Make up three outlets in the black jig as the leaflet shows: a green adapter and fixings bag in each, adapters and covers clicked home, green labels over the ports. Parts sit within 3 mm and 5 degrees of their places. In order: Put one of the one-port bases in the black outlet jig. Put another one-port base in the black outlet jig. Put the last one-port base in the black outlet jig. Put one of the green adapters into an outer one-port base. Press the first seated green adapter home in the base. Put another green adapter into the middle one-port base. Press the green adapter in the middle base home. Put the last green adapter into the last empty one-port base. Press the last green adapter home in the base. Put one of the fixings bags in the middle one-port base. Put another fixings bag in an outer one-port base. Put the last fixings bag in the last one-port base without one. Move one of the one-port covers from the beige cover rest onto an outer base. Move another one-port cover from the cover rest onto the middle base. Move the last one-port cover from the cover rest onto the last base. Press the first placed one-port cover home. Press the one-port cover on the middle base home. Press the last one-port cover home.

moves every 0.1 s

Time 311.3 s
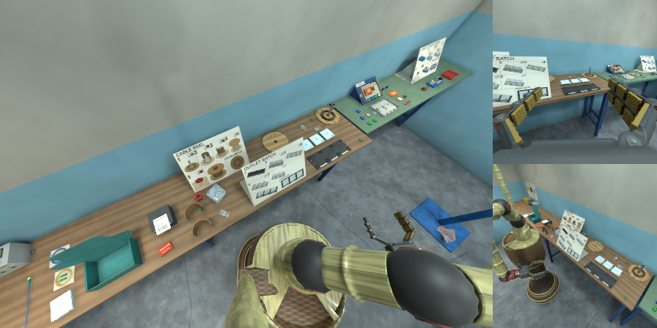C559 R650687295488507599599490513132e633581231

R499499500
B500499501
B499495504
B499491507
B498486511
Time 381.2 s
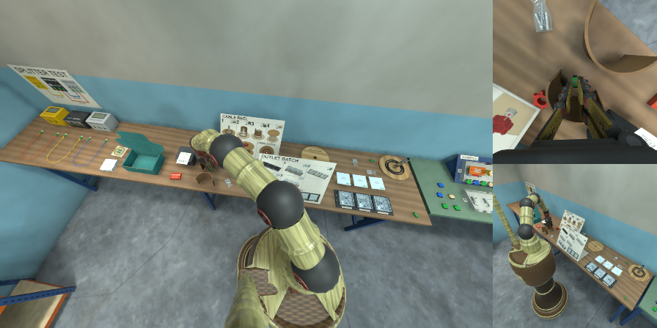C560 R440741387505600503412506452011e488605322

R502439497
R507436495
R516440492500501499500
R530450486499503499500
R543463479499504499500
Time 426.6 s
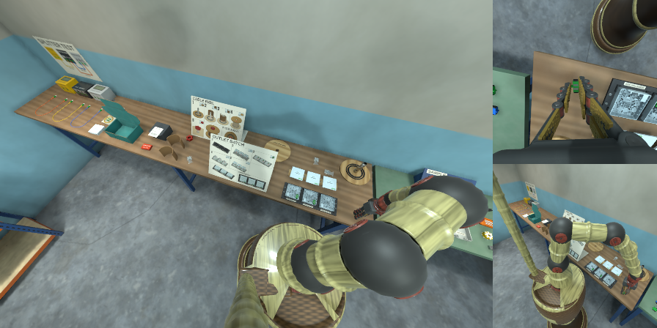C560 R659739307502600500401502511017e606586278

R446486521500513501500
R447493521501513502500
R450498519501513502500
R459506515501511501500
R470512511501507501500
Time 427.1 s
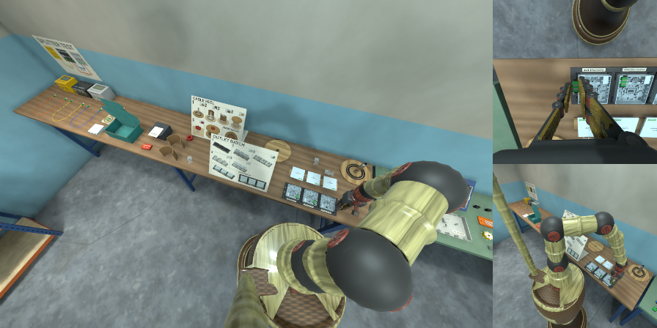C560 R635739317501600499405502532017e593579283

R483514506501504501500
R493512502
R498506500
R499501499500500500500
hold
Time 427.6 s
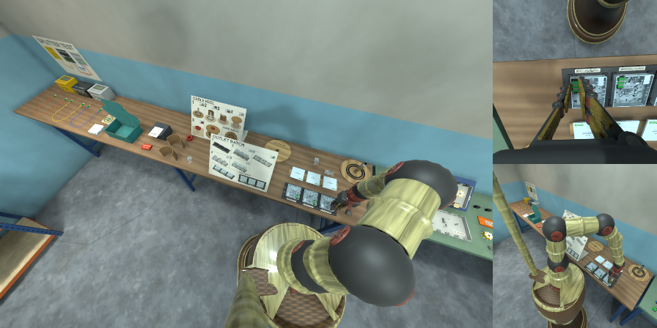C560 R632743318500600500406501534017e593582286

hold
R499500500
R499502500
R499503499
R499503499
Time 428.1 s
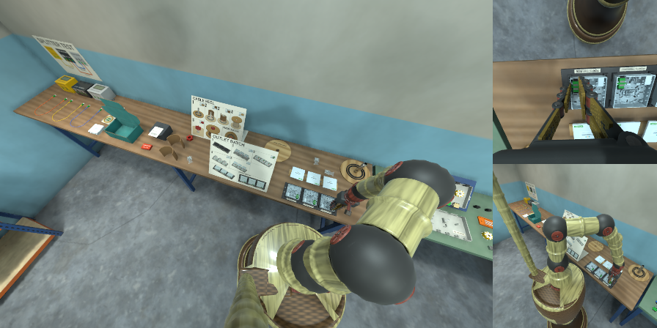C560 R632745318500600500406501534017e594583287

hold
Re499503500
hold
R498499498
hold
hold
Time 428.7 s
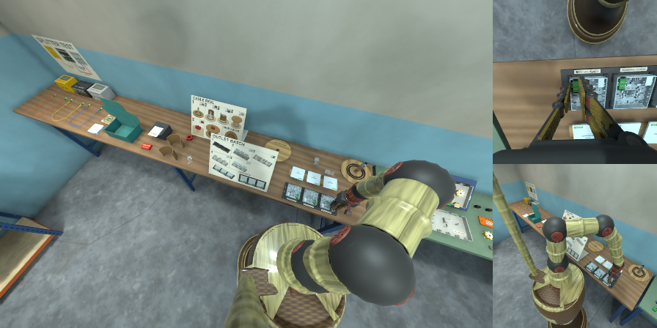C560 R632745318501600500406501534017e594583286

hold
R500499499
hold
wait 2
R499500499
R498501499
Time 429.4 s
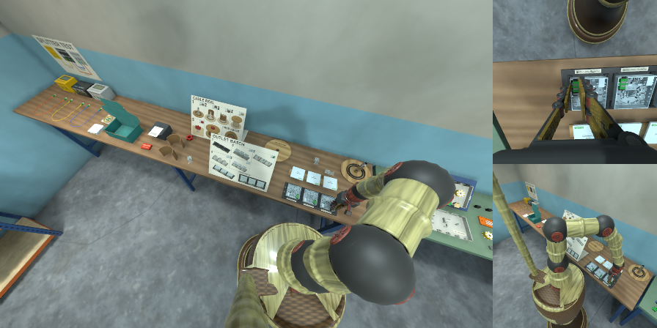C560 R632745318501600500406501534017e594583287

R499501499500499500500
hold
R499499499
hold
R499499499500500500510
R499499499500500500507
hold
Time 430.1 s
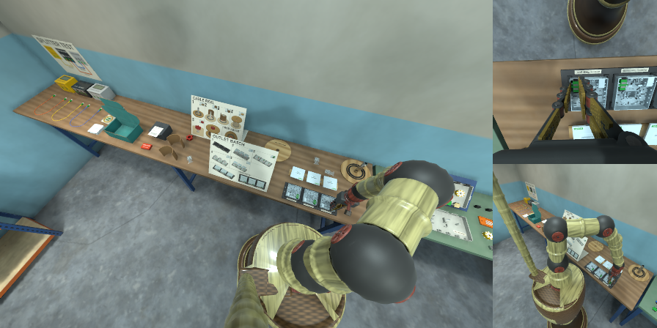C560 R632745318500600499406500534017e594584287

hold
hold
hold
R500499500502500499500
R504495502507500498500
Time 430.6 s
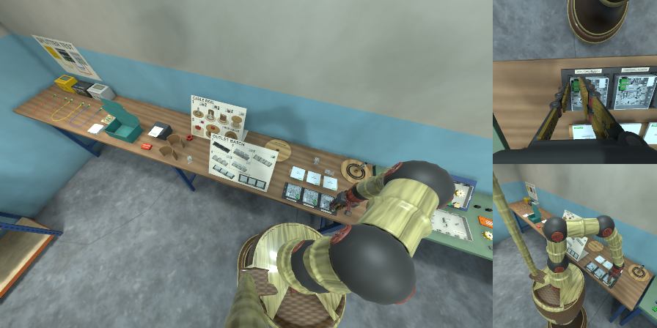C560 R632745318501600501406500533024e594583286

R509491505511500496500
R512494506513500495500
R511499505512500496500
R506505502508500498500e500510492
R502508500e507507502
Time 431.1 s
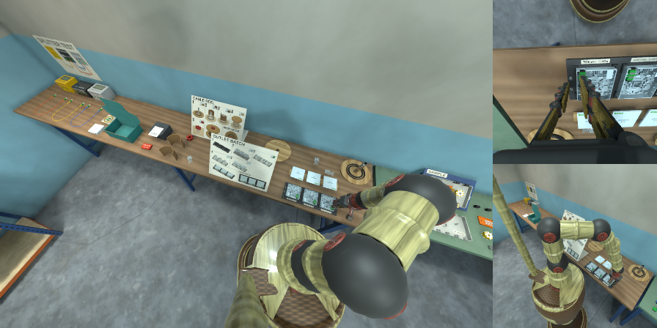C560 R637745322506598519406499534024e593585280

hold
R500506501500500499500
hold
R501506500
R501504500501500498528
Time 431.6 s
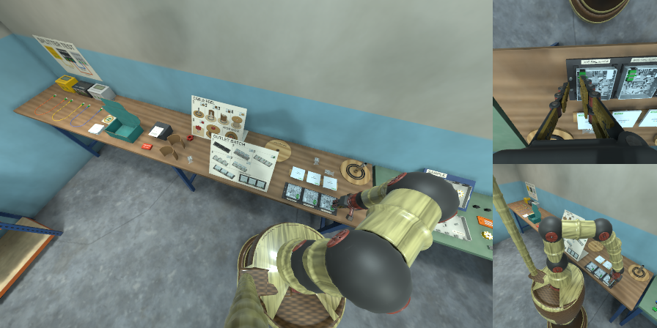C560 R638746322506598519406499533024e595585281

R500496503
R499486509500501499500
R497479527499501500500
R494478544497501500500
R492481555496500501500
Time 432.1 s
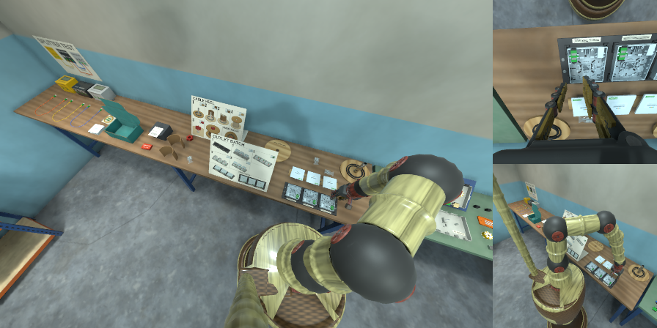C560 R636738335506599516406500535040e594579288

R493485558497500501500
R494487558497501501500
R493487557497501502500
R493487558497501502500
R493489558497501502500
